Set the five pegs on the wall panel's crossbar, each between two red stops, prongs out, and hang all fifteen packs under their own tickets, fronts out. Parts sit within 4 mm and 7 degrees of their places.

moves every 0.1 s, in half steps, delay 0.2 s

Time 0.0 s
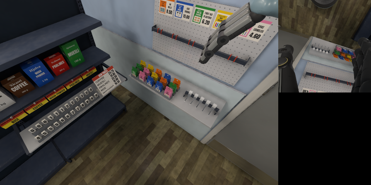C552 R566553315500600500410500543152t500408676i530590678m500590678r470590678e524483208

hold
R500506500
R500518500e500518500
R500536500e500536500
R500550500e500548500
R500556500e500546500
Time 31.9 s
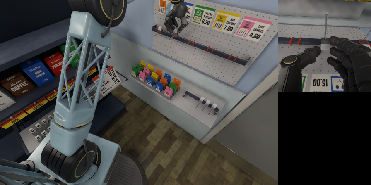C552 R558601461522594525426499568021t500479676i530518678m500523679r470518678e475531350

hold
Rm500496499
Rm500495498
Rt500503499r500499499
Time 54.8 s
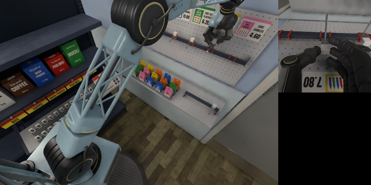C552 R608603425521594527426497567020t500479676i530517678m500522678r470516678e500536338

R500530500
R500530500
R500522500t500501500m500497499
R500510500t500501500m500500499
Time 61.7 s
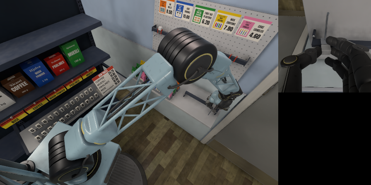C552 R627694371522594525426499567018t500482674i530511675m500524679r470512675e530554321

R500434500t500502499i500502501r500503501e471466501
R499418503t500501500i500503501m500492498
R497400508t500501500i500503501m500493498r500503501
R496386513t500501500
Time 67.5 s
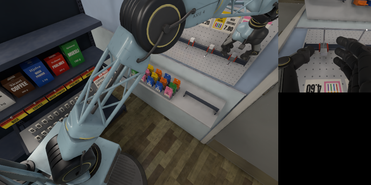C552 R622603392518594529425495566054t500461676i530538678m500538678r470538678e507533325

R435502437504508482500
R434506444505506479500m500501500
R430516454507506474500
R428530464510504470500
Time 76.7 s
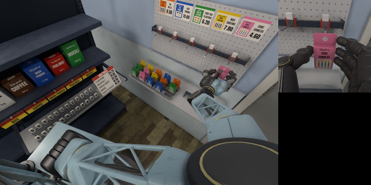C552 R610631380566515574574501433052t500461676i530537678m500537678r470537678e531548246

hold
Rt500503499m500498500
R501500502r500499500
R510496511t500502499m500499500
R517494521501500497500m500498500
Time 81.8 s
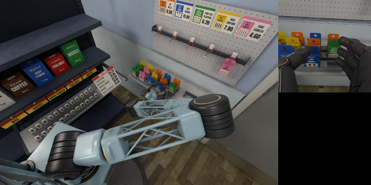C552 R532684404566514574574500433063t500456676i530541678m500542678r470541678e556596300

R473540522
R487518511
hold
hold
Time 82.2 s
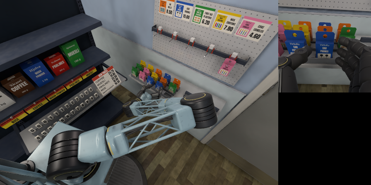C552 R525695411566514573574500433063t500456676i530541678m500542678r470541678e555612314

hold
hold
R511504508
R521508516
R527508522
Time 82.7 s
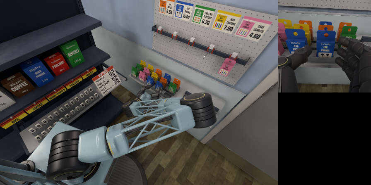C552 R525696411566514574574501433063t500456676i530541678m500542678r470541678e555613315

R525504523
R520500521
R515500517
R509500509
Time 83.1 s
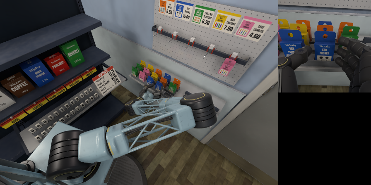C552 R529697415566514574574500433063t500456676i530541678m500542678r470541678e555612315

R504500504
hold
Rt500502500i500499501m500498500r500498500
Rt500505500i500496501m500495500r500495500
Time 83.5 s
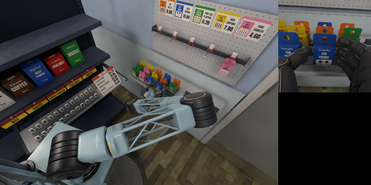C552 R532697417566514574574500433063t500456676i530541678m500542678r470541678e555611315

hold
Rt500502500i500499500m500499500r500499500
Rt500505499i500497499m500497499r500498500
Rt500508498i500496499m500496499r500496499
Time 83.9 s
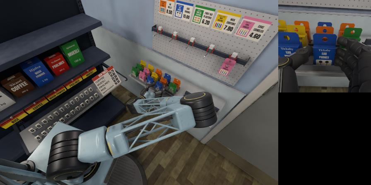C552 R531697417566514574574501433055t500459676i530538678m500538678r470538678e555611315

Rt500509498i500495499m500495499r500495499
hold
hold
R500480500
R500456500t500506499
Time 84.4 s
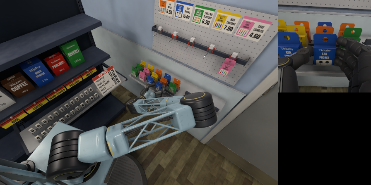C552 R531697417566514574574501433052t500462675i530537678m500537678r470537678e555611315

R499430498
R496416497e496432475
R496398497e493418468
R496386502e486408467
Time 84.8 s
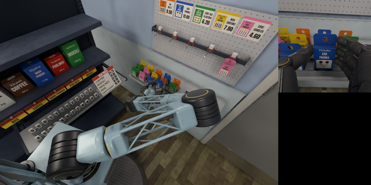C552 R531688417566514574574501433052t500462675i530537678m500537678r470537678e555605313

R500380518e478402473
R503384537e474408479
R505392555e471418492
R509398567e470428499
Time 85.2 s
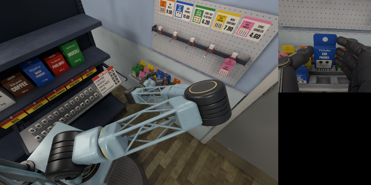C552 R531665419566514573574500433052t500462675i530537678m500537678r470537678e552587306

R512400572e469434505
R512402572e469442505
R513410572e472450507
R519422569e478462509
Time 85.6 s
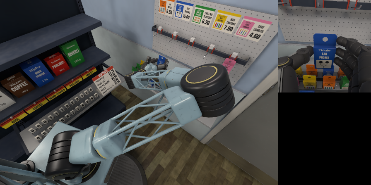C552 R533645432566514573574500433052t500462675i530537678m500537678r470537678e546572306

R524448557
R524474539
R517492521
hold
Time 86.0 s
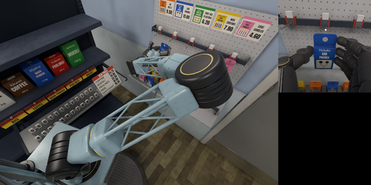C552 R537631445566514573574500433052t500462675i530537678m500537678r470537678e541564308

hold
hold
R511496508502502499500
R521492519
R523494524499502498500
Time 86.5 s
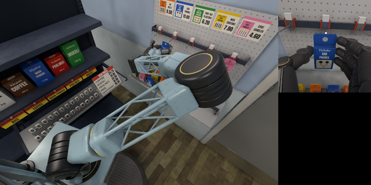C552 R539631447566514574574500433052t500462675i530537678m500537678r470537678e541564308

R519498520499502498500
R516502519
R517506521
R525506528
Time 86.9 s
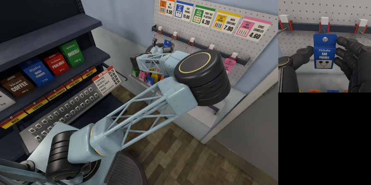C552 R543630451568513573573500432052t500462675i530537678m500537678r470537678e541564310

R531504536
R538502544e507524514
R539504543
R529508530
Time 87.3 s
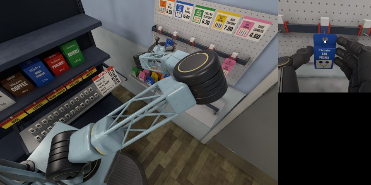C552 R548631456568513572573500432052t500462675i530537678m500537678r470537678e541567313

R515510517t500504500i500498500m500497500r500497500
Rt500501500i500499500m500499500r500499500
R501502502t500499500i500501500m500501500r500501500
hold
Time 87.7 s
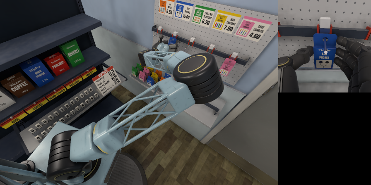C552 R554632463568513572573500432052t500462675i530537678m500537678r470537678e542571316

Rt500499500i500502500m500502500r500501500
R500500500r500501500
Rt500497500i500503500m500503500r500503500
Rt500496500i500503500m500503500r500504500
Rt500497500i500503500m500503500r500503500
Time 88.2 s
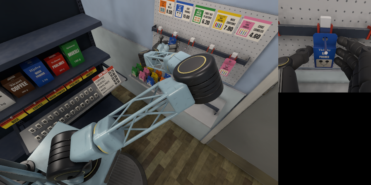C552 R554632463568513572573500432055t500460676i530538678m500538678r470538678e542571316

Rt500498500
hold
Rt500499500i500501500
hold
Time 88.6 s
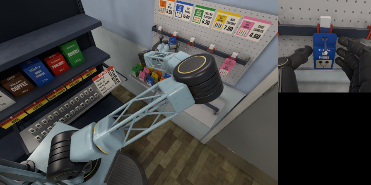C552 R554632463568513572573500432062t500456676i530541678m500542678r470541678e542571316

hold
R488500486
R473500469
R453498447
R439500432
R430506423e500482473
R427516422
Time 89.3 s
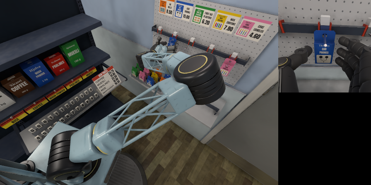C552 R549632457568513572573500432062t500456676i530542678m500542678r470541678e542569314

R431540434
R435564446500500500500
R435584454
R436590454
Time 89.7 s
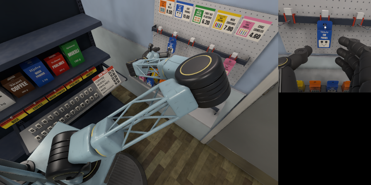C552 R535636442568513573573500432062t500456676i530542678m500542678r470542678e542566310

R436592454498498501500e513572547
R437592455
R444596459
R448602468501500502500
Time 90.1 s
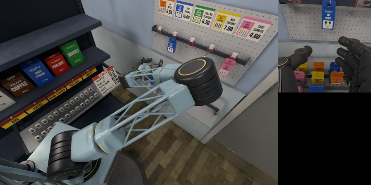C552 R522653433567513573574500433062t500456676i530542678m500542678r470542678e544577318

R457608477
R465612484
R477608494e497598548
R484602499e496594538
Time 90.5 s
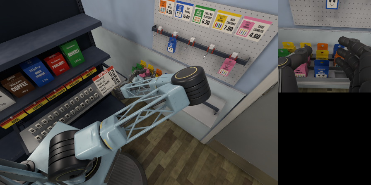C552 R511673426566514574574501433062t500456676i530542678m500542678r470542678e546594329

R494578501
R495552503
R497524504
hold
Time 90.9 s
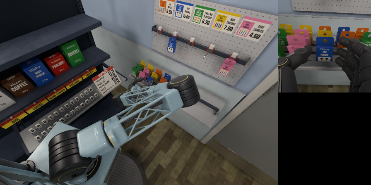C552 R508692426566514574574501433062t500456676i530542678m500542678r470542678e545612338

hold
hold
hold
R512504505
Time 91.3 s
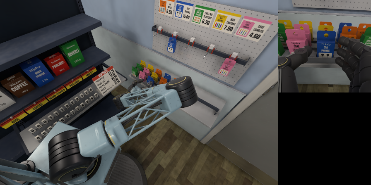C552 R508696426566514573574501433062t500456676i530542678m500542678r470542678e544615339

R521508514499500498500
R528508520
R524506521
R521502521
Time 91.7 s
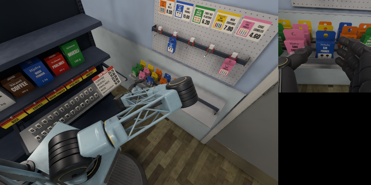C552 R510696427567514573574500433062t500456676i530542678m500542678r470542678e545614338

R515500517
R508498512
R504498503
hold
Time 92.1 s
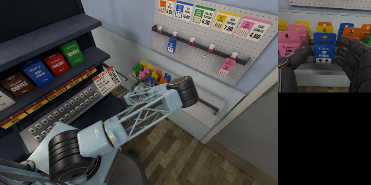C552 R514697431567514573574500433062t500456676i530542678m500542678r470542678e545613338

Rt500502500i500499500m500498500r500498500
Rt500505500i500495500m500495500r500495500
R501500502
Rt500504500i500495500m500496500r500496500
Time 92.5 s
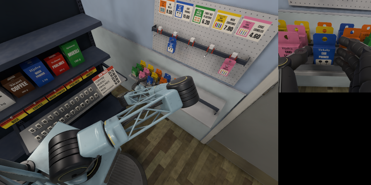C552 R515697432566514573574500433062t500456676i530542678m500541678r470541678e545613338

Rt500503500i500499500r500499500
Rt500506499i500498500m500497500r500498500
Rt500508498i500498499m500496499r500496499
hold
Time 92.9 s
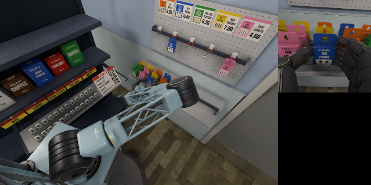C552 R515697432567514573574500433054t500460676i530537678m500537678r470537678e545613338

Rt500507499i500496499m500495499r500495499
hold
Ri500497500
Rt500506499
R500490500t500505499i500498500
R500472500m500496499
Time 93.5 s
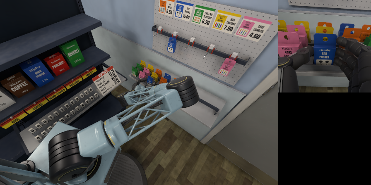C552 R515697432566514573574500433051t500462676i530536677m500537678r470537678e545613338

R499448498r500497500
R498428496
R498412496t500504500i500499500m500497500
R504396500
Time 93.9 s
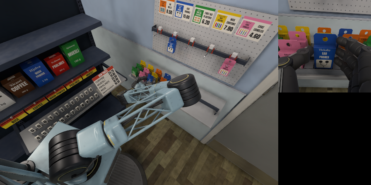C552 R515690432567514573574500433051t500462676i530536678m500537678r470537678e545609336

R517388507e503406452
R530386516t500504499e501406444
R543392523e497410441
R549394527t500503499m500498499r500498499e494412438
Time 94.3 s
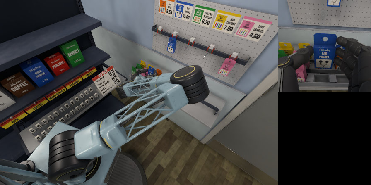C552 R516670432566514573574500433052t500461676i530536678m500537678r470537678e545592330

R550396529i500499500
R552396528
R551402530t500504499m500497500
R551410535t500506499i500498500m500496500r500497500
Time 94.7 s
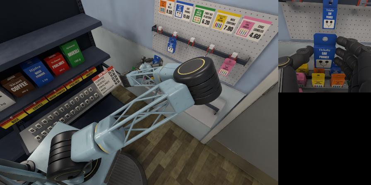C552 R526649438567514573574500433052t500461676i530536678m500537678r470537678e543575318

R547434535e492466470
R538462532501498502500t500506499m500496499r500496500
R525486523
R511496513t500505499
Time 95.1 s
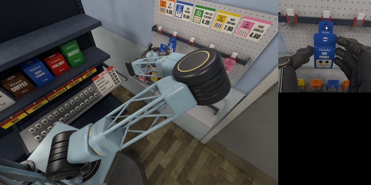C552 R536633444567514573574500433052t500462676i530536678m500537678r470537678e540563310

Ri500499500r500497500
Rt500504500m500497500
Rr500498500
R503500501t500503500
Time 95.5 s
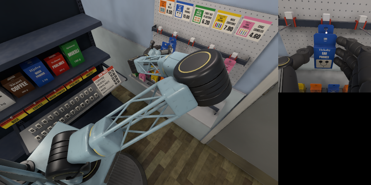C552 R538632447566514574575501433052t500461676i530536678m500537678r470537678e540563309

R511496508501502497500i500499500m500498499
R520492517502504495500t500502499i500501500
R521492521502504495500r500499499
R519496520r500499500
R518500518501502497500t500503500i500499500r500498500
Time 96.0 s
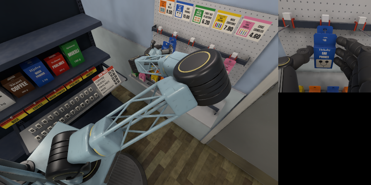C552 R540631448567513573574500432052t500461676i530536678m500537678r470537678e540563310

R519506520t500506499i500498500m500496500r500497500
R522506527t500507499i500497500r500496499
R527504531
R522504527t500505499
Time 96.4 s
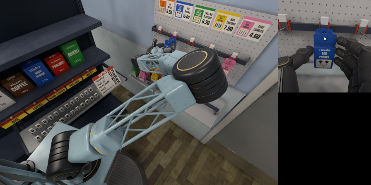C552 R544631452568511572573499431052t500461676i530536678m500537678r470537678e540565313

R514510515t500503500i500499500m500498500r500498500
R507508505t500501500i500500499m500499500r500499500
Rt500499500i500501500m500501500r500501500
hold
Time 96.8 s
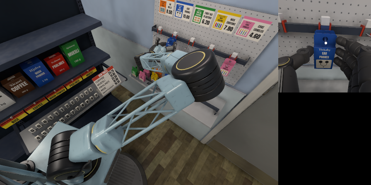C552 R549632457568511572573499431052t500462676i530535678m500537678r470536678e541567315

Rt500499500i500502501m500501500r500501500
Rt500499500i500502500m500501500r500501500
Rt500497500i500504500m500503500r500503500
Rt500495500i500505500m500505500r500505500
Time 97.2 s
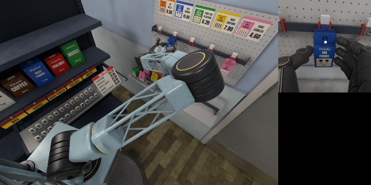C552 R549633457568511572573499431055t500460676i530537678m500538679r470538678e541568316

Rt500496500m500504500r500504500
hold
Rt500499500
hold
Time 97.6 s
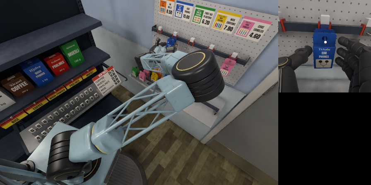C552 R549633457568511572573499431062t500456676i530541678m500542679r470542678e541568316

hold
R487500487
R471500470e502494486
R453500447e501488479
R444504437e500484478
R430518441e498494496
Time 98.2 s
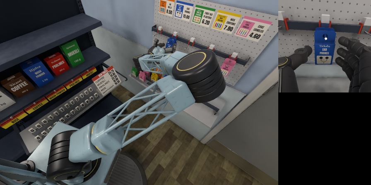C552 R545633454568511572573499431063t500456676i530541678m500542679r470542678e541567314

R423538454501500502500
R419560469499500503500
R418574479
R415580482498498501500
